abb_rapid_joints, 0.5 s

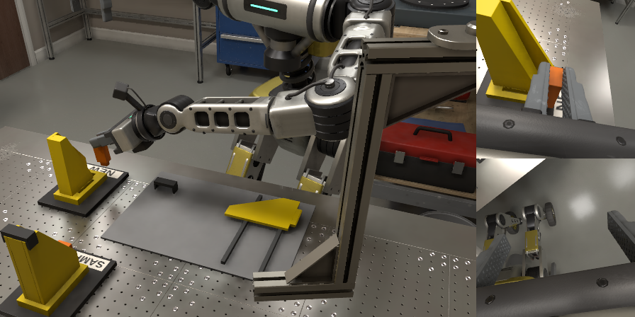R joints -8 127 26 111 -50 90 -148, 345 -313 1119, 0 0 -100, 0 -100 0, 110. L joints 78 22 -97 93 -110 16 9, 492 -124 920, 30 -84 -44, -94 -34 0, 15. Torso joints 380. Base. Camera 959 661 1422, -64 -55 -53, -66 75 0
T_ROB_R: MoveAbsJ [-7.9,127.0,26.3,111.1,-50.4,89.8,-147.5], vmax, fine, tool0;
T_ROB_R: g_MoveTo 110.0;
T_ROB_L: MoveAbsJ [77.9,21.9,-97.2,92.8,-109.8,15.5,8.8], vmax, fine, tool0;
T_ROB_L: g_MoveTo 14.8;
Set_torso [380.4];
Set_base [0.0,0.0,0.0];

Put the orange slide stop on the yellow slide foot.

T_ROB_R: MoveAbsJ [-8.0,127.0,26.2,111.3,-50.5,89.7,-147.5], vmax, fine, tool0;
T_ROB_L: MoveAbsJ [73.4,16.7,-98.9,84.4,-113.1,5.3,8.2], vmax, fine, tool0;
T_ROB_L: g_MoveTo 0.2;
Set_torso [381.5];
